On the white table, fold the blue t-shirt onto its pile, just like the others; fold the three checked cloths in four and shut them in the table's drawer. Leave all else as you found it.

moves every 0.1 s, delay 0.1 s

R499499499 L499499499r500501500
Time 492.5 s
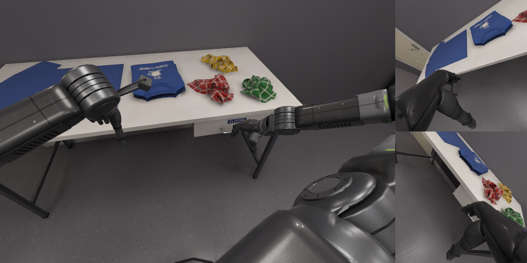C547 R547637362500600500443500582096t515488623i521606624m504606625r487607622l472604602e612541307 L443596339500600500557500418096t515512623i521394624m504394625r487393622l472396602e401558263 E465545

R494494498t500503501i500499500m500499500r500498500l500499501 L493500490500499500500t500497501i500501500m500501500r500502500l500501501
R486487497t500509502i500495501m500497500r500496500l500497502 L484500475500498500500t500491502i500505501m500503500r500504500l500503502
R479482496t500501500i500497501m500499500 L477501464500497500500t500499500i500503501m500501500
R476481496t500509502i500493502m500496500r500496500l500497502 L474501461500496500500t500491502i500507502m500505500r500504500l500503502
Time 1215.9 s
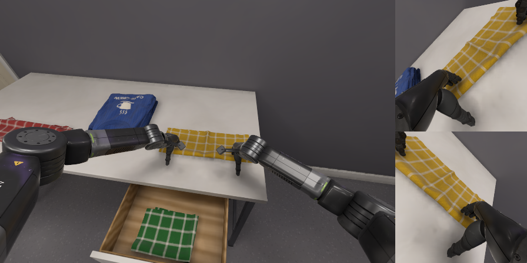C545 R542662364500600494502506600094t515492624i521601625m504601625r488602622l473598606e596605285 L473662376498600496467496406096t515508624i521398625m504398625r487397622l472398604e418574305 E497545

R500501494 L498500494
R500501497
hold
Rm501499501 Lm501502500
R500501496 L499501496
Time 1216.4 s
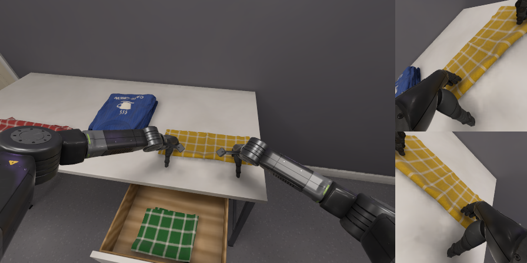C545 R542662362500600494502506600094t515492624i521601625m504601625r488602622l473598606e597606284 L472662374498600496467496406095t515508624i521398625m504398625r487397622l472398604e416573305 E497545

R499501492 L499500493
R498501488 L498500489
R498502485 L497500486
R497502483 L497500484m500501501
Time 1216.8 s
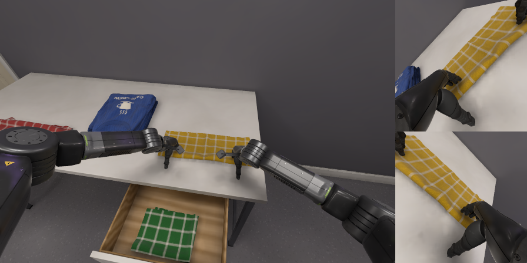C545 R541662359500600494502506600095t515492624i521601625m504602625r488602622l473598606e598606283 L471662372498600496467496406095t515508624i521398625m504398625r487397622l472398604e415573304 E497545

R497502481m500498500 L497500482
R497501480 L497500481
R497501479 L497501480
R497501479 L497501480
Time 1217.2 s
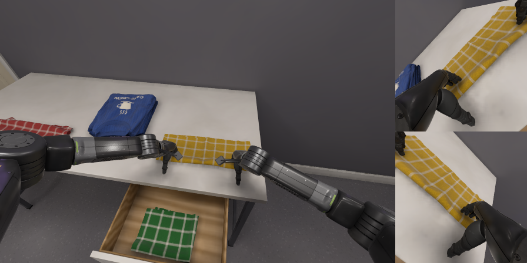C545 R540662353500600494502506600095t515492624i521601625m504602625r488602622l473598606e600607280 L471662365498600496467496406096t515508624i521398625m504397626r487397622l472398604e410573302 E497545

R497501480 L496501480e489498495
R497501480m499498501e506500494 L496501480m500503500
R497501480e506500494 L496501480
R497501480e505500493 L497500480
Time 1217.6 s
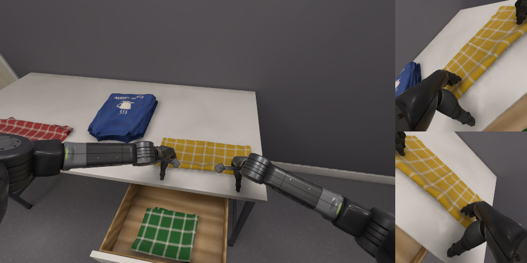C545 R539662346500600494502506600095t515492624i521601625m504602625r488602622l473598605e602608277 L469662358498600496467496406096t515508624i521398625m504397625r487397622l472398604e405573300 E497545

R497502480e504502493 L497500481
R497501481 L497500482
R498501482 L497501484
R498501484m501497500 L498500486
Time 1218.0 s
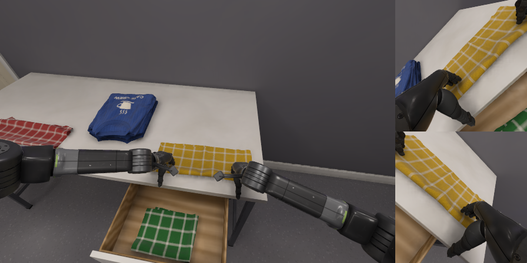C545 R538662339500600494502506600095t515492624i521601625m503602625r488602622l473598605e604608274 L468662351498600496467496406095t515508624i521398625m504398625r487397622l472398604e401573297 E497545

R498502486 L498500487
R498502490 L498500491
R499501494 L499501495
hold
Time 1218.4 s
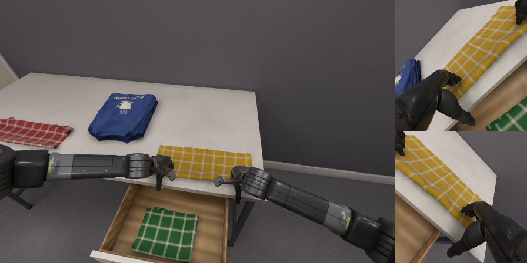C545 R537662335500600494502506600094t515492624i521601625m504602625r488602622l473598605e605609272 L467662347498600496467496406095t515508624i521398625m504398625r487397622l472398604e398574295 E497545

hold
Rm500498501
R500500498t500501500i500499500r500498500l499502499 L500499499t500499500i500501500r500502500l500501501
R500493498r500499500 L500492499t500496501i499500500r500505500l500504502
R500485499t500502500i500498500m500497500r500498500 L500484499t500491502i500502501m500503501r500506500l500504502
R500480502t500504501i500497501m500499500r500494500l500498501 L500479500t500499500i500501500m500501500r500502500l500502501
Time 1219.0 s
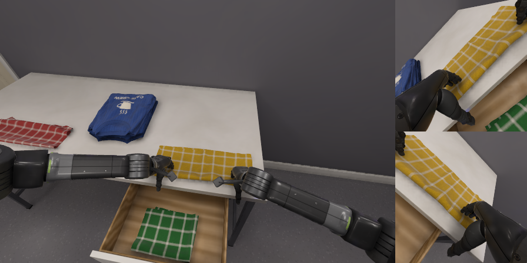C545 R537661334500600494502506600092t515493624i521600625m504601626r488601622l472598606e605609272 L467662346498600496467495406093t515507624i521399626m504399625r487399622l472400605e398574295 E497545

R500480504500499500500t500502500i500498500m500499500r500498500l500499500 L500480499500501500500t500496501i500503501m500501500r500502500l500502501
R499482509501494501500t500502500r500495500l500498501 L500483498501506499500t500503499i500500499r500501500l500499500
R499486515502488501500t500506501i500498500m500498500r500497500 L501486498502512498500t500499499i500503499m500504499r500503500l500502501e494484499
R499490520503484501500t500503500i500497500m500496500 L501489498502515498500i500504499m500504500e495486499
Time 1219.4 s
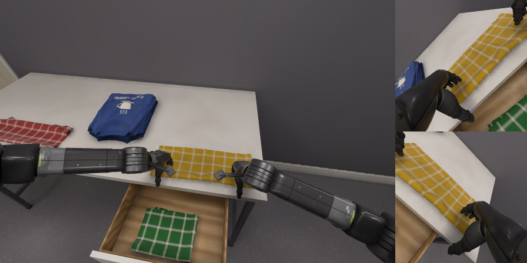C545 R537654336500600494499506600087t515496625i521597626m504599626r488597622l473595607e606606274 L468654346499600496464496407087t515503625i521400626m504401626r487403622l472402606e395569294 E497545

R498492523503483501500t500502500i500496500m500496500r500497500l500498501 L501490498502516498500t500498499i500507499m500505500r500505500l500504502e494486498
R498491524504482501500t500500499i500497500m500496500r500497500l500498501 L501492497503516498500t500496500i500503500m500505501e495488498
R498491524504482501500t500502500i500496500m500495500r500495500l500496502 L501492497503517498500t500495500i500505500m500505500r500505500l500504502
R498491523503483501500t500503500i500496500 L501492496502516498500t500495500i500504500m500505500l500503501
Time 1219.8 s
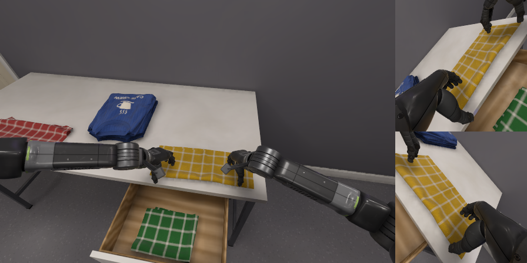C545 R536651346500600498475502597079t515500625i521593626m504595626r488592622l472593608e608601278 L468650346501600500444500417079t515501624i521407626m504407626r487408622l472406608e393563294 E497545

R498492524503483501500t500503500m500495500r500495500l500496501 L501491497502516498500t500495500m500505500r500505500l500505501
R497492524504483502500i500496500m500495500l500497501 L502492497503516498500t500495500i500504500m500505500
R496493523504483502500t500505500i500496500m500495500r500495500l500496500 L504493497503517498500t500498500i500501500m500501500r500505500l500502500
R493495521503484501500t500503500i500496500m500495500 L509496498502517498500t500493500i500504500m500501500l500500499
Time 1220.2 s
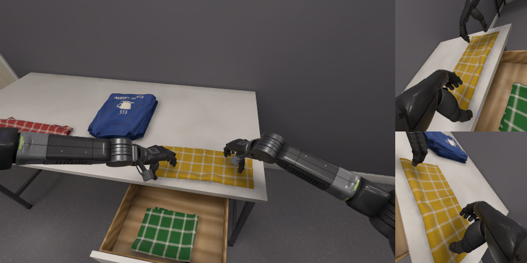C545 R536648356498600502452498588071t515503625i521589626m504588626r488587622l472589609e608597282 L469647345504600503427505432067t515494624i521412626m504413626r487413622l473415610e394556295 E497545

R491496518501485500500t500503500i500496500 L511497500501515499500t500496500m500503500l499498499
R493498511501490500500t500503500 L507498501500510500500t500496500i500502500m500502500l499497498
Lt501490500i500505500m500505500l499497498e518486508
Rt500503500 Lt500499500i500501500m500501500l499496498
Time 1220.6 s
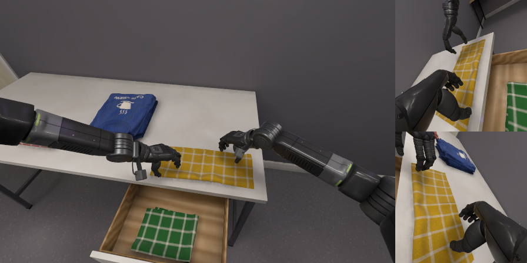C545 R532646364497600504436495577062t515507625i521584626m504584626r488584622l472586609e604594288 L472646345506600504415507449059t515489624i521415626m504415626r487416622l473418611e407542302 E497545

Ri500499500m500498500 Lt500502500i500501500m500501500l499498499
R498499498500500500500t500507499i500496499m500497499 Ll499497499
R499499499t500499500i500500499m500500499 Lt500503500
Rt500499500i500501500m500501500
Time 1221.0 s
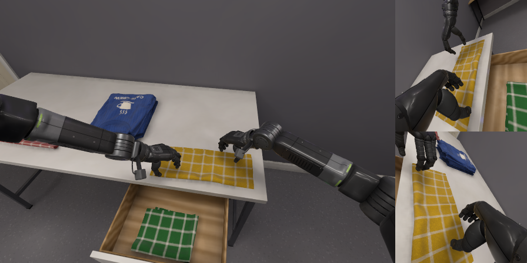C545 R532647364497600504435495576056t515511625i521582625m504582625r488584622l472586609e605594288 L472647345506600503414507449056t515488624i521417626m504417626r487416622l473419611e407542302 E497545

Rt500498500 Le496504499
hold
hold
hold
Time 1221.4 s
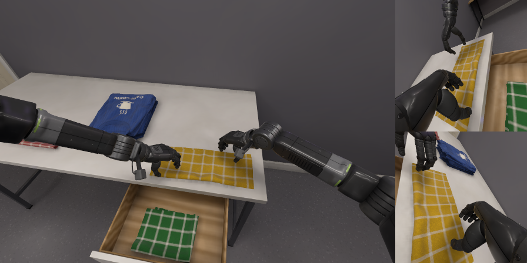C545 R532647364497600504435495576058t515510624i521583625m504583625r488584622l472586609e604594288 L472647345506600503414507449057t515489624i521417626m504417626r487416622l473419611e406542302 E497545

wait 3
Le498503499
Le498503499
Le497504499
Le497504499
Le500501500
Re501497502 Le496505498
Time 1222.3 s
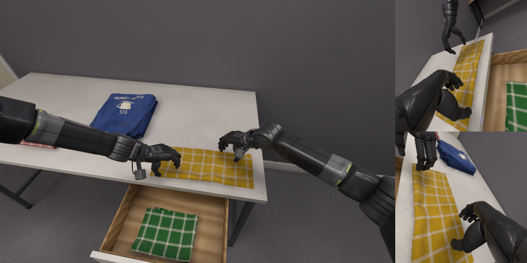C545 R532647364497600504435495576057t515511624i521583625m504583625r488584622l472586609e604594288 L472647345506600503414507449057t515489624i521417626m504417626r487416622l473419611e406543302 E497545

R497499502500498500500t500502500i500499500r500498500l500498500 L504499500500502500500t500499500m500501500r500502500l499495498e503502502
R490500507500492500500t500507500i500497500m500498500 L512500501500509500500t500493500i500503500m500502500l499498498e508505505
R482502512500486500500t500504500i500496500m500496500r500497500l500496500 L519502502500515501500t500496500m500504500r500503500l499495498e510513507
R478503515500484499500t500503500i500498500m500498500r500497500 L520504503500517501500t500496500m500502500r500503500l499502498e502527504
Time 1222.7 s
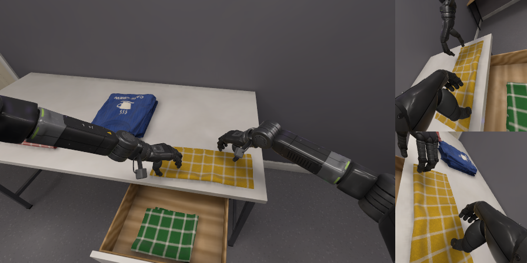C545 R531647365497600504432495573054t515513624i521582625m504582625r488582622l472584609e603593290 L474647346506600503412507453054t515487624i521418626m504418626r487418622l473417611e407543303 E497545

R478503516500483499500t499500500i500499500m500499500r500499500 L520504503500517501500t500499500m500501500r500501500l500500499
R478503514500483499500t500501500i500499500r500497500l500497500 L519503503500517501500i500501500m500501500r500503500l500504500e490554494
R478502513500483500500t500506500i500496500m500498500r500495500l500496500 L522502502501518500500t500495499i500504499m500503499r500505500l500505500e498551497
R479502512500484500500t500503500m500496500r500496500 L518505505501517501500t500497500i500504500m500504500r500504500l500504500e508542500
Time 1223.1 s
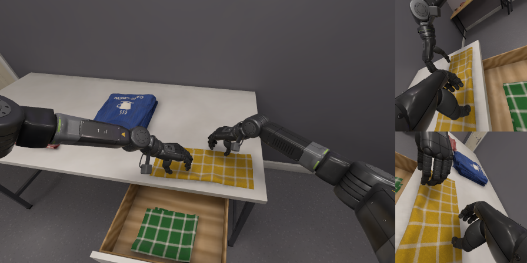C545 R522649371497600502417496555050t515515624i521579625m504580625r488580622l472581609e592593297 L484648346506600501403506476049t515484625i521420626m504420626r488420622l472418609e408555303 E497545

R480504511500485500500t500503500i500496500m500495500r500497500l500498500 L521505505501516501500t500499500i500501500m500501500r500503500l500503500e521526506
R482506508500488500500t500502500i500498500m500499500 L521506504500513501500t500495500i500503500m500502500l500502500e524517507
R483508504500491499500t501508499i500496500m500499500l500499500 L519508503500510501500t500501500i501500500m500501500e525514507
R483509502500492499500t500501500i500499500 L518509503501508501500t500496500i500503500m500502500r500501500
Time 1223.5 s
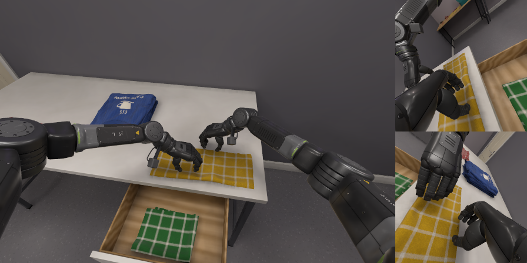C545 R514651376497600501407496537041t515519625i521575625m504576625r488575622l472577609e580593304 L492651348505600500400505497042t515481624i521424625m504423625r488425622l472423609e414568305 E497545

R484509502501492500500m500497500r500499500l500499500 L518509504501508501500t500501500i500501500l500501500
R484510502501492500500 L518510504500508501500t500498500
R486508501500493499500 L515508504500507501500t500501500i500501500m500502500
R492503500 L508504501
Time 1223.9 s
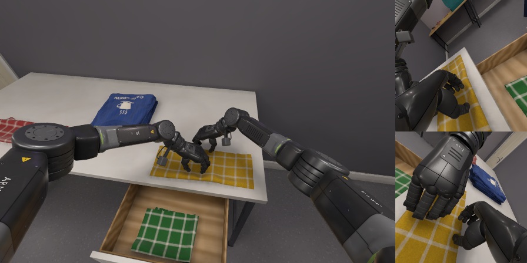C545 R507655377497600501404497526038t515521624i521574625m504574625r488574622l472576609e569593306 L499655350503600500400503509038t515479624i521426625m504425625r488426622l472424609e425573307 E497545

R498500499500499500500
hold
hold
hold
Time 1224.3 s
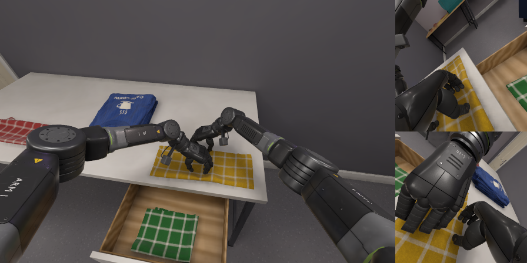C545 R505657377497600501403497523038t515521624i521574625m504573625r488574622l472576609e565592307 L501656351503600500401503513038t515480624i521427625m504427625r488426622l472424609e428575307 E497545

hold
L499499500
R499499499 L498500500
hold
L499499499
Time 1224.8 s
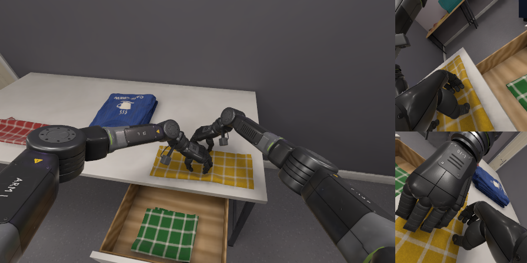C545 R505657377497600500403497523038t515521624i521574625m504573625r488574622l472576609e564592307 L501657351503600500401503513038t515480624i521427625m504427625r488426622l472424609e428575307 E497545

hold
hold
R500505498 L501505499
R499511498 L501511499
R499513498 L501513499
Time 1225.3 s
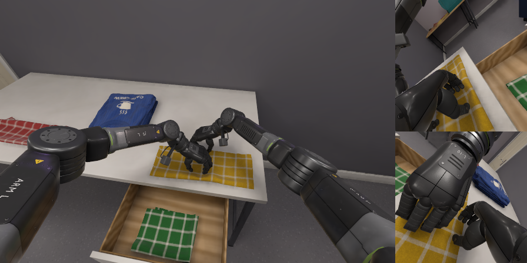C545 R505658378497600500403497523038t515521624i521574625m504573625r488574622l472576609e564593307 L501658351503600500401503512038t515480624i521427625m504427625r488426622l472424609e428575307 E497545

R499510499 L500510500
R500508499 L500508499
R499506499 L500506499
L500503499
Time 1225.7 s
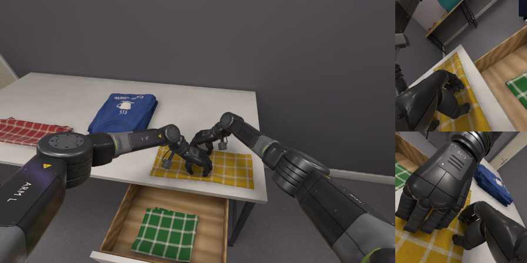C545 R505663378497600500403497523038t515520624i521574625m504573625r488574622l472576609e560594307 L501663351503600500401503512038t515480624i521427625m504427625r488426622l472424609e430579307 E497545

R500502498
hold
Lt499500500
hold
Rt500503500i500498500m500499500r500495500l500495500 Lt500498500i500501500r500504500l500504500
Rt501509498i500495499m500498499r500494500l500494500 Lt500492499i500504500m500502500r500506500l500506500
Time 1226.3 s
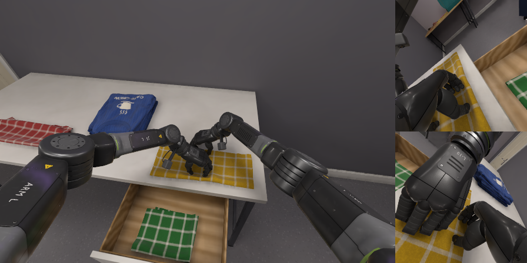C545 R505663378498600501403497523039t515520624i521574625m504573625r488574622l472576609e559594307 L501663352502600500401502512038t515480624i521427625m504427625r488426622l472424609e431580307 E497545

R501502499500500500500t501515497i500492499m500496499 Lt501486498i500507499m500504499
Rt501516497i500493499m500495499r500497500l500497500 Lt501484497i500508499m500505499r500504500l500503500
Ri500495499r500498500l500498500 L500501499500500500500t501488497i500507498m500505499r500504500l500503500
Rt500507499i500495499m500496500r500497500l500497500 Lt500492498i500506499m500505499r500504500l500504500
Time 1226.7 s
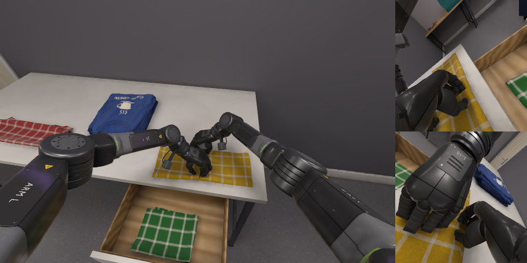C545 R505663378498600500403497523019t516534622i521566625m504569624r488567622l472570609e559594307 L501663352503600500401503512018t516466622i521434624m504432624r488433622l472430609e431580307 E497545

R501500498500500499500t500505499i500495499m500496500r500496500l500496500 Lt500495499i500505499m500504500r500504500l500504500
Rt500505499i500495500m500496500r500496500l500496500 L499499498500500501500m500503500r500503500l500504500
Ri500496500m500496500r500497500l500497500 Lt500497500i500503500m500503500r500503500l500503500
Rt500504499i500496499m500496499r500497500l500497500 Lt500497500i500503500r500503500l500503500
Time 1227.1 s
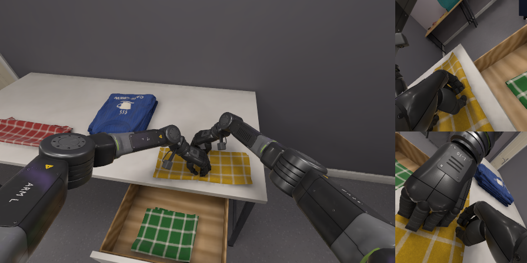C545 R505663378498600501403498523008t516540621i521561624m504565624r488563622l472565609e559594307 L501663351502600500401502512007t516460621i521439623m504437624r488437622l472436609e431580307 E497545

Rt500504499i499496499m500496500r500497500l500497500 Lt500497499i500504500m500503500r500503500l500503500
R501500498500500499500l501497500 Lt500496499m500503500r500503500l500503500
Rt500504499m500497500r500498500 Lt500496499i500504499m500503500r500503500l500503500
Ri500497499m500497499r500498500l500498500 Lt500496499i500504499
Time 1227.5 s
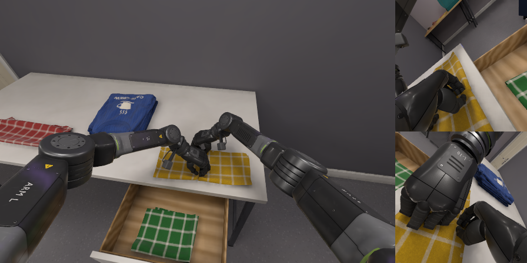C545 R505663378499600501403498523004t516541621i520558624m504562624r488560622l472562609e559594307 L501663351502600500401502512002t516458621i521442624m504440624r488441622l472439609e431579307 E497545

Rt500505499m500497499l500498500 L500499499500500501500t500495499m500502500r500502500l500502500
Li500505499m500502500r500502500
Ri500496499m500498500r500499500 Lm500503500r500502500l500502500
R500499499500500499500m500498500r500498500l500499500 Lt500494498i500506498m500503499r500502499
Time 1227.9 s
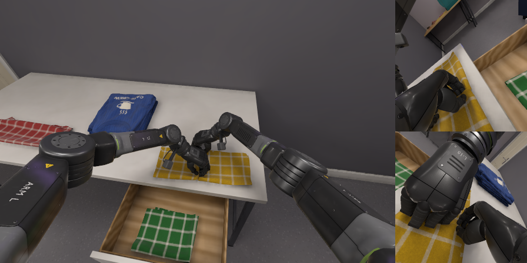C545 R505663378499600500403499523001t516543621i520559624m504559623r488558622l473559609e559594307 L501663351501600500401501512001t516458621i521442624m504441624r488443622l472442609e431579307 E497545

Rt500505498i500495499 L500500499m500503499r500503499l500502500
Ri500495499m500498500l500499500
Ri500495499r500499500l500499500 L500500499501500501500
Rm500498500l500499500
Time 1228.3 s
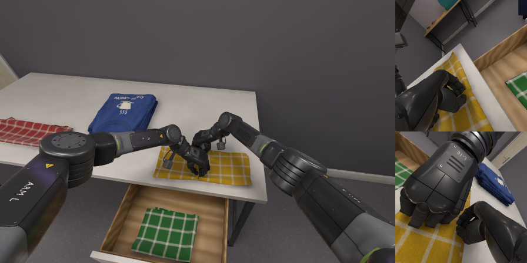C545 R505663378500600500403500523000t516543621i521558624m504558624r488556622l472558609e559593307 L501663351501600500401501512001t516458622i521442624m504442624r487445622l472444609e431579307 E497545

Ri500495499r500499500l500499500
Rt501506498l500499500 Lm500503499
Ri500494498m500498499r500499500l500499500 Li499506498
Rl500499500
Rr500499500 Lt500493497
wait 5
R500497498 L500496499
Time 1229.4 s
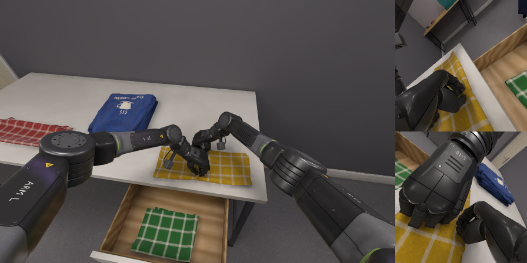C545 R505663378500600500403500523000t516543621i521557624m504557624r488554622l472556609e559593307 L501663351500600500401500512000t516458621i521442624m504443625r487445622l472444609e431579307 E497545

R500493498 L500492499
R501490498 L500489499
R500488498m500498500 L500488498
R500486498l500499500 L500487498
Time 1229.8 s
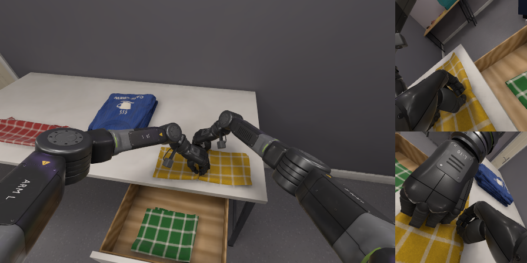C545 R505661377500600500403500523000t516544621i521556624m504556623r488554622l472556609e561593307 L501660351500600501401500512000t516458621i521442624m504443624r487446621l472444609e430577307 E497545

R500485499 L500486499
R500484499t500504499i499496499r500499500 L500485499
R499483499 L500483499
R500482499m500499500 L500482499
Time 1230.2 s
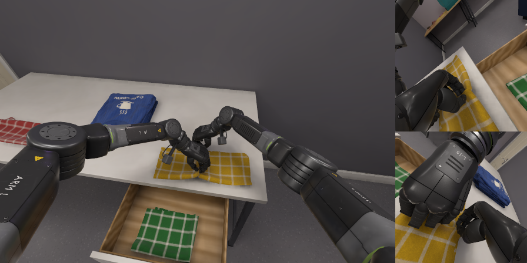C545 R505655377500600500403500523000t515546620i521555624m504555624r488554622l472555609e564592308 L501655351500600501401500512000t516458621i521442624m504443624r487446621l472444609e429573308 E497545

R500483499t500494504i501499501m500498502r500495500l500495500 L499483499
R500489498t500495504i501498501 L500489499
Rt500497503i500497501m500497501r500495500l500495500 L500495499
Rt500502501i500495500m500497500r500501500l500499500
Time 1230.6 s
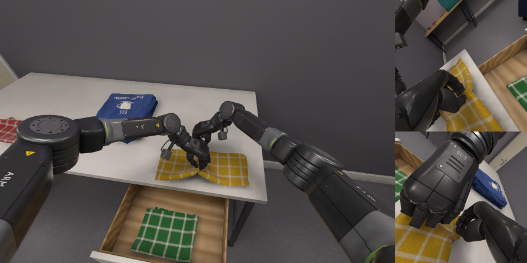C545 R505650377500600501403500523000t515541624i521554625m504553626r488549622l472551609e566590308 L501650351500600501401500512000t516458621i521442624m504443624r487446621l472444609e427569308 E497545

R500499499t501506498i500496499m500497499l501502500
Rt501513495i499493497m500496498
Rt501510497i499495498m500497499
Rt501506498i499496498m500498499l500501500
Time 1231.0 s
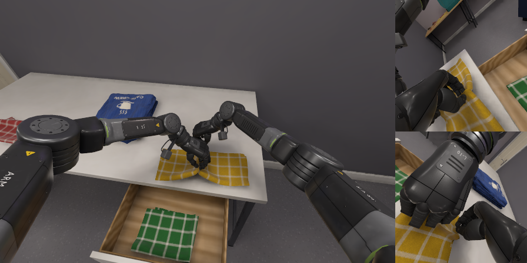C545 R505650377500600500403500523000t515544624i521553626m504550625r488551622l473552609e566590308 L501650351500600500401500512000t516458621i521442624m504443624r487446621l472444609e427569308 E497545

R500499498t501502499i500498499m500501500r500502500l499503500
Rt501498500i500500499m500503500r500503500l500503500
R500500498t500490500i500507500m500509500r500510500l500507500
R499500498500500501500t500496500i500502500m500504500r500504500l500503500
Rt500492500i500506500m500507500r500507500l500507500
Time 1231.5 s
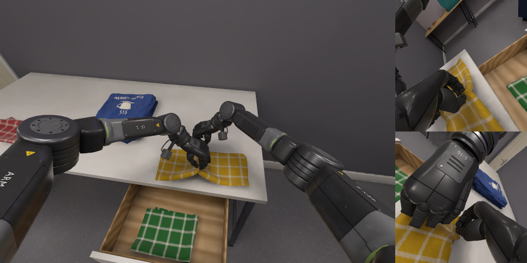C545 R505650377500600500403500523000t515540624i521555625m504554625r488555622l473556609e567590308 L501650351500600500401500512000t516458621i521442624m504443624r487446621l472444609e427569308 E497545

Rt500497500i500503500m500503500r500502500l500504500
R500499498t500492500i500508500m500508500r500508500l500508500
Rt500497500i500503500m500503500r500502500l500503500
R500500498t500493500i500507500m500507500r500507500l500507500
